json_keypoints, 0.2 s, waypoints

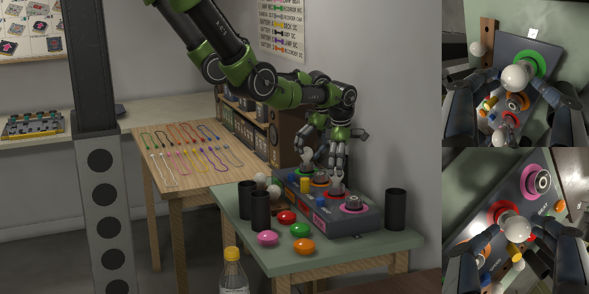R 570 -56 122, -28 -37 -89, -53 -71 46, 52, tips 0 -35 145, 12 33 146, -12 35 147. L 570 158 123, -47 -6 -88, 87 12 -47, 53, tips 0 35 145, 12 -36 147, -12 -33 146. Base. Camera -150 -1471 713, 24 92 -30, 96 -27 -6
{"right": {"points": [603.4, -11.2, 228.3, 589.0, -30.4, 105.4, 550.9, -81.2, 138.7], "thumb": [0.0, -34.7, 145.2], "index": [11.5, 33.0, 146.3], "middle": [-11.5, 35.3, 146.9]}, "left": {"points": [626.1, 165.3, 229.3, 601.9, 162.4, 106.3, 538.4, 153.6, 140.4], "thumb": [0.0, 35.3, 145.5], "index": [11.5, -36.0, 147.1], "middle": [-11.5, -32.6, 146.4]}, "base": [0.0, 0.0, 0.000]}

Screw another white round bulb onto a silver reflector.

{"right": {"points": [603.7, -11.7, 228.4, 591.6, -27.7, 103.5, 548.9, -84.6, 140.7], "thumb": [0.0, -38.8, 145.2], "index": [11.5, 38.0, 146.3], "middle": [-11.5, 37.8, 146.9]}, "left": {"points": [626.6, 164.0, 229.3, 606.1, 161.6, 104.3, 535.2, 151.6, 142.4], "thumb": [0.0, 39.1, 145.9], "index": [11.5, -38.5, 147.0], "middle": [-11.5, -38.6, 146.4]}, "base": [-0.1, -0.1, -0.001]}
